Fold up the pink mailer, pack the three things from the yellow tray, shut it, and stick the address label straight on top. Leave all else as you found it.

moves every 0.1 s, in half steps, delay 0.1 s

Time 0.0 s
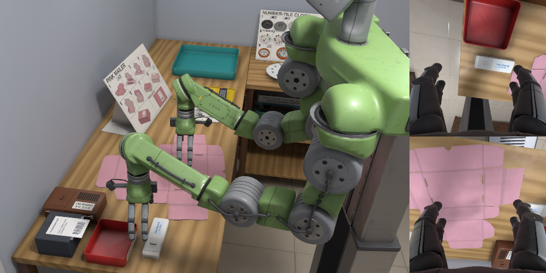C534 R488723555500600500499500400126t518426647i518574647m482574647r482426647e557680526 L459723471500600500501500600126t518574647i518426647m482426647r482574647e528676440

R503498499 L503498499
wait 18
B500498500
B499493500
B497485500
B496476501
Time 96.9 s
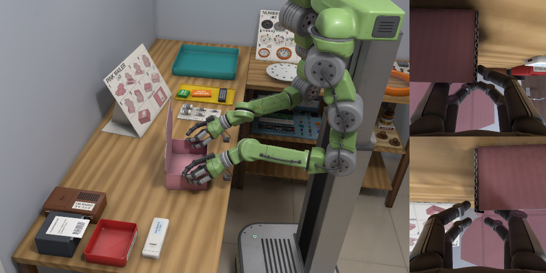C534 R492747607417555502498500400024t518480646i518520646m482520646r482480647e611702643 L491748549415553502498500400003t517504645i518485645m482497645r482506645e615703523

hold
R496502503t500502500i500498500m500498500r500503500
R497502505t500504500i500495500m500496500r500505500
Rt500504500m500496500r500505500
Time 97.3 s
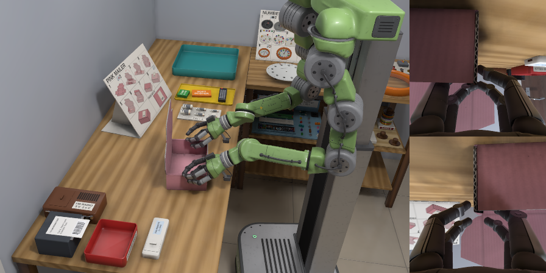C534 R492747607416554502498500400022t518481646i518519646m482519646r482481647e611702643 L491748549415553502498500400003t517504645i518485645m482497645r482506645e615703523

Rt500504500i500495500m500496500r500505500
Rt500504500i500500501m500496500r500505500
Rt500504500i500501500m500496500r500505500
Rt500504500m500496500r500505500
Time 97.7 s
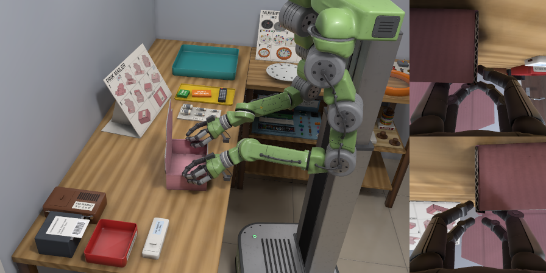C534 R492747608416554502498500400014t518486646i518517647m482515646r482487647e611702643 L491749549415553502498500400003t517504645i518485645m482497645r482506645e615703523

Rt500504500i500500499m500496500r500505500
Rt500504500m500496500r500505500
Rt500504500m500496500r500505500
Rt500504500m500496500
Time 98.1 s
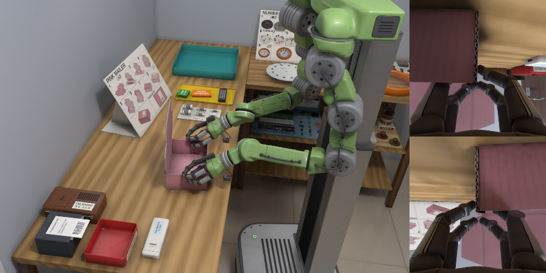C534 R492747608416554502498500400009t518491646i518517646m482510646r482493647e611702643 L491749549415553502498500400003t517504645i518485645m482497645r482506645e615703523

Rt500504500m500495500
Rt500501500m500499500r500502499
Rt500510495i500485495m500486493r500516492
Rt500519489i500472486m500473483r500529482
Rt500525484i500464479m500465476r500536474
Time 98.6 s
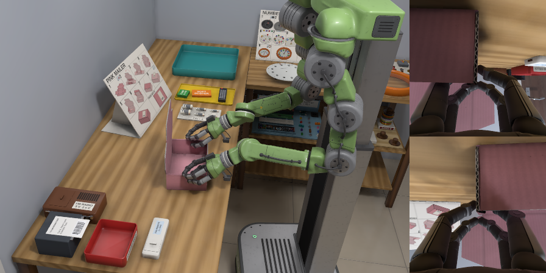C534 R492747608416554502498500400006t518494647i518516646m482507647r482495647e611702643 L491749549415553502498500400003t517504645i518485645m482497645r482506645e615703523

hold
hold
R498504499
R499508502
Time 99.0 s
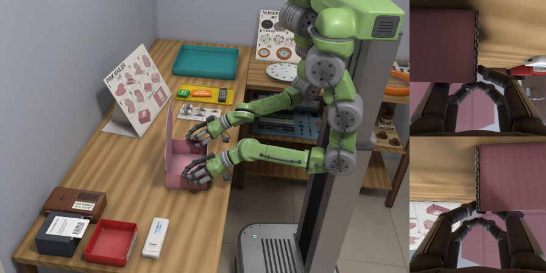C534 R492747608416554502498500400003t518495646i518514645m482506646r482497646e611702643 L491748549415553502498500400003t517504645i518485645m482497645r482506645e615703523

R499514502
R498520504
R498524504
R499530506
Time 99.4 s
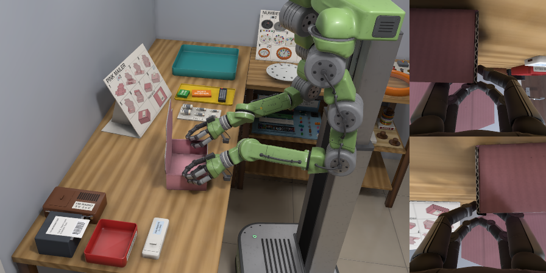C534 R492747608416554502498500400003t518496645i518514645m482506646r482497646e611702643 L491748549415553502498500400003t517504645i518485645m482497645r482506645e615703524

R499534506
R499538506
R499540506
R499540506
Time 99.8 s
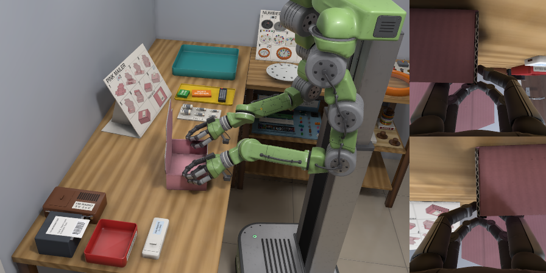C534 R492748608415553501498499400002t517496645i518514645m482506646r482497646e611702643 L491748549415552502498500400003t517504645i518485645m482497645r482506645e615703524

R499538506
hold
hold
R497522505501500498500t501513493i500481492m500481490r500519489 L499514502501500498500t501488494i500519492m500518491r500482491
R496508503500500500500t500501500i500499500m500499500r500501500 L498506504500500500500t500501500i500501500m500501500r500499500
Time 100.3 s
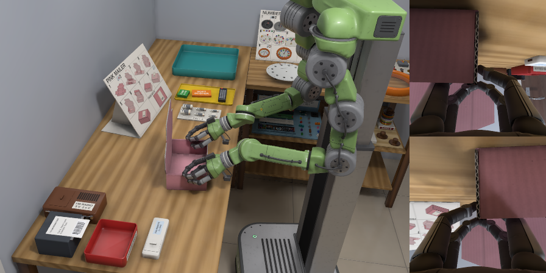C534 R492748608415553501498499400002t517495645i518514645m482506645r482497646e611703643 L491748549415552502498500400003t517504645i518485645m482497645r482506645e615703524

R495504502t500499500i500501500m500501500r500499500 L496504503i500499500m500499500r500501500
Rt500498500m500501500r500499500 L496504503500500500500t500501500i500499500r500501500
Rt500498499i500501500m500502500r500499499 Lt500501500i500498500m500498500r500501499
R500502500501500498500t500498499i500502500m500503500r500499499 L500502500501500498500t500502500i500498500m500497500r500501499
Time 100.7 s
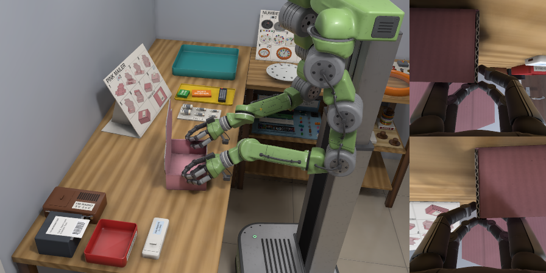C534 R492748608415552501498499400007t517493646i518516645m482507646r482494647e612703643 L490748549415552502498500400007t517507645i518483646m482495645r482509646e615703523

R499492502500500487500t501490501i500509501m500512501r500489500 L501492498500500487500t500511500i500490500m500485501r500508500
R499480502500500475500t501484501i500516501m500521501r500483500 L498478499500500475500t501519500i500486500m500476501r500514500
R497472501501500469500t501481501i500519501m500525500r500479500 L497470501499500468500t501519501i500484501m500474501r500517501
R498470499502500467500t501481500i500520500m500520500r500479500 L497470501500500466500i500490501m500486501r500513501
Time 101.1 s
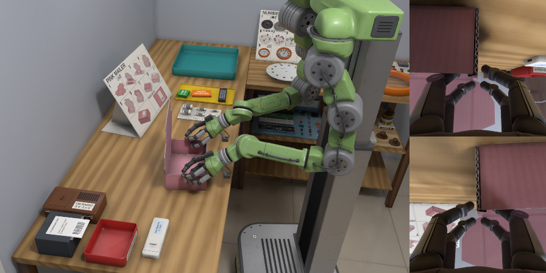C534 R491747608420559501498499400025t517483646i518524646m482517646r482485646e610702642 L490747549419559502498500400026t518517646i518475646m482484646r482516646e614703524

R496468498500500466500t501482500i500519500m500517500r500480500 L497470501500500466500i500496500m500495500
R498470499500500466500t500482500i500519500m500516500r500481500 L497470501500500466500i500501499
R498470499500500466500t500486500i500515500m500514500r500484500e447488472 L497470501500500466500i500503500m500501500e462502512
R499472506501500469500t500491500i500508500 L498470495499502468500i500504500
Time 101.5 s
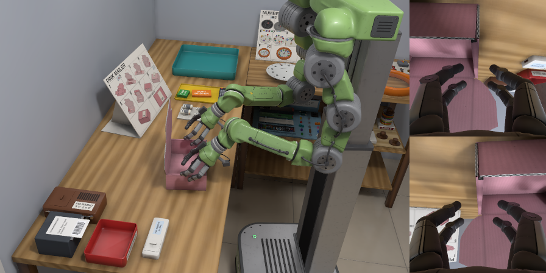C534 R491741608435576501498499400072t518460646i518548647m482540646r482461647e603702637 L490741549435576501498500400047t518529647i518467646m482470646r482528647e604704528

R503480542501500473500i500501500 L502476462495514475500
R512494585500500478500i500497500 L508486429491526482500
R515498608501500480500i500496500 L514490410489534487500
R516496610500500482500i500495500 L513488407487536491500i500501500
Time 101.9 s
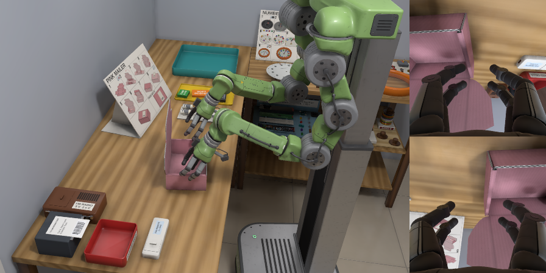C534 R492737616451587500499499400087t518451646i518554647m482549646r482451647e596699633 L491737542450586504489498401043t518529647i518470647m482471646r482528647e596703531

R515496609502500483500 L513490407487536491500
R514500611502500483500 L510492408488536489500
R513500613502498483500 L509492405488536489500
R513498613503498481500 L508490407489536490500
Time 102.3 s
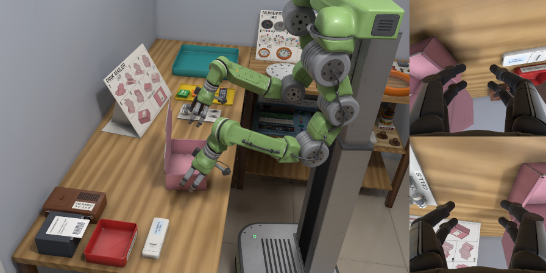C534 R496737638462593499500499400083t518451646i518550647m482549646r482451647e594698630 L493735524458590509463493407042t518529647i518471647m482471646r482528647e592701533

R514498611503500481500 L509490410488536489500
R514498611503500481500 L507488418487536491500
R515500612503500481500 L500488432487536491500
R515498612503500481500 L492488446488536489500
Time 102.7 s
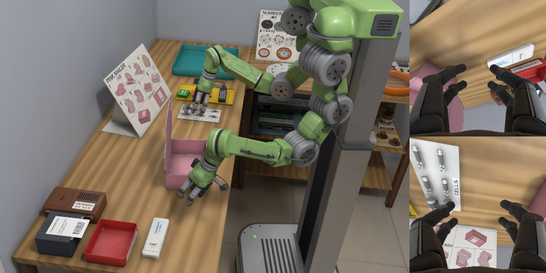C534 R498737658472596499501499400083t518451646i518549647m482549646r482451647e584696633 L495733507466593512443490418042t518529647i518471647m482471646r482528647e582699529

R515498612502500483500 L484486458488536489500
R514498611502498483500 L478484468488536489500
R514498611503498481500 L475482478489536490500
R515498609503500481500 L472482485489536490500
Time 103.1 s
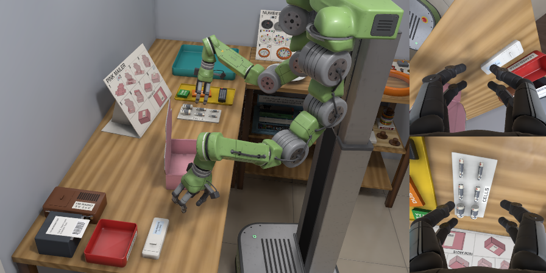C534 R502737683486599499502499400083t518451646i518549647m482549646r482451647e573692642 L492730496477596512422489439042t518529647i518471647m482471646r482528647e571694522

R515498609502500483500 L470482489489536492500
R514498602502500483500 L468482492489534492500
R510496566 L465482497489534490500
L464482499489536490500
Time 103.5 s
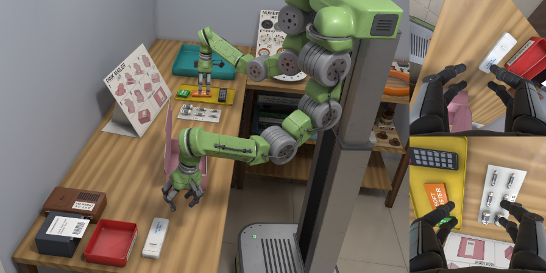C534 R505737705498600499502499400083t518451646i518549647m482549646r482451647e563686655 L485727493486599510408491461042t518529647i518471647m482471646r482528647e561688519

L462482498489536492500
R502498496 L462482498489536492500
L462482500489536490500
L466482500491532491500
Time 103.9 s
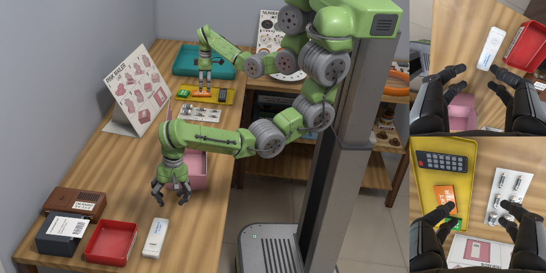C534 R506736709500600500502500400083t518451646i518549647m482549646r482451647e562685657 L478723493495600504401496486042t518529647i518471647m482471646r482528647e550681517

L478488502494520494500
hold
L503498499499502502500
hold
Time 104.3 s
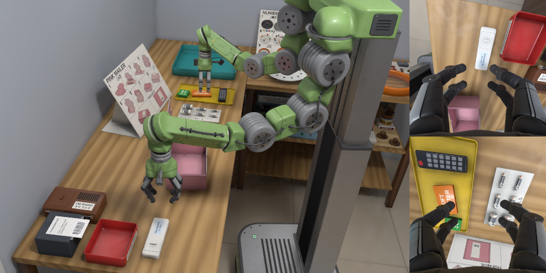C534 R506737709500600500502500400083t518451646i518549647m482549646r482451647e562685657 L473721494501600500400501502042t518529647i518471647m482471646r482528647e544676517

hold
hold
R503498499
R505496498 L504498497
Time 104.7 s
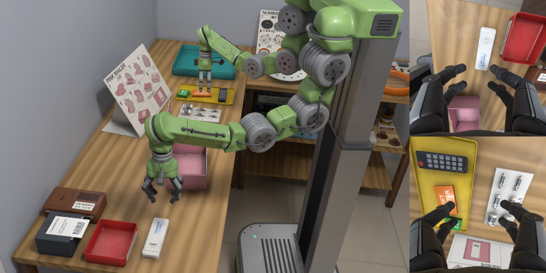C534 R506736709500600500502500400083t518451646i518549647m482549646r482451647e562685657 L473721493500600500400500502042t518529647i518471647m482471646r482528647e544676517

R508496497
hold
hold
hold
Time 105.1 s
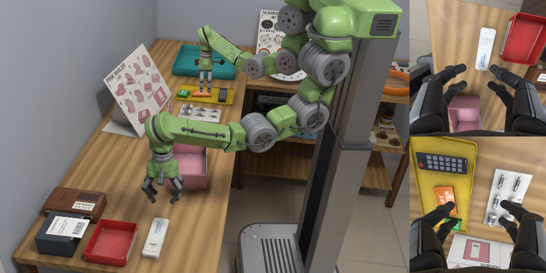C534 R507736708500600500502500400083t518451646i518549647m482549646r482451647e562685656 L473721493500600500400500502042t518529647i518471647m482471646r482528647e545676517

hold
B501494500
B502481500
R501500503 B504466500
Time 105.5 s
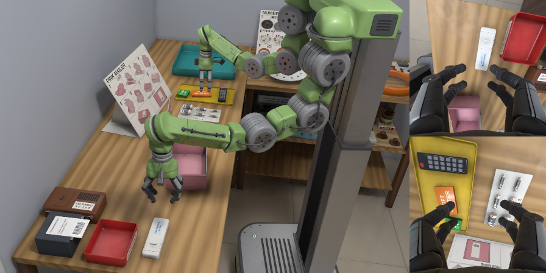C534 R506736709500600500502500400083t518451646i518549647m482549646r482451647e562685657 L473721494500600501400500502042t518529647i518471647m482471646r482528647e545676517

B506455500
B506451500
B505455500
B504467500
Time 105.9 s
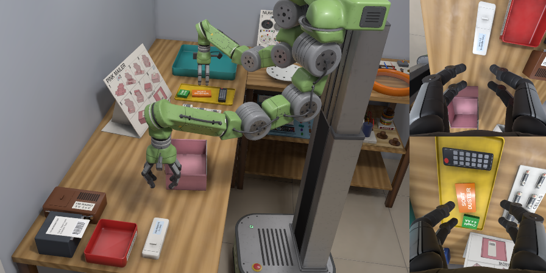C534 R504736729500600500502500400083t518451646i518549647m482549646r482451647e560685673 L471721513500600500400500502042t518529647i518471647m482471646r482528647e542676534

B503483500
hold
hold
hold
